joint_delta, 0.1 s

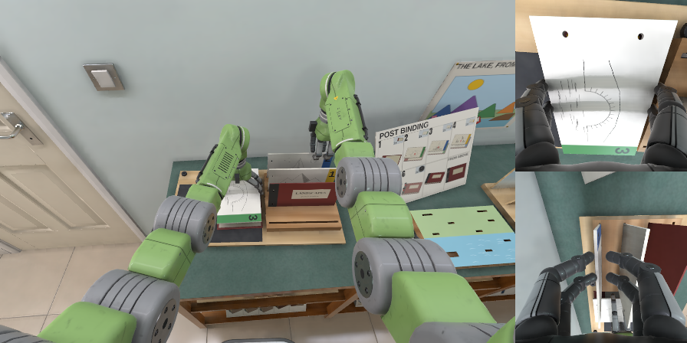R joints 3 51 23 25 138 122 -45, 692 -228 175, 0 0 -100, -100 -1 0, 15, tips 18 -17 145, 18 15 145, -18 15 145, -18 -15 145. L joints -15 36 27 23 147 105 -107, 631 52 50, 0 0 -100, 3 -100 0, 126, tips 18 79 143, 18 -80 143, -18 -80 143, -18 80 143. Torso joints 752. Base. Camera 112 -3 793, 63 -1 -78, -2 -100 0

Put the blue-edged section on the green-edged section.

R500505462508524459524485t500513495i500482493m500482493r500518493 L500501496500502495502500t500476507i500539509m500537509r500460509 B500500500
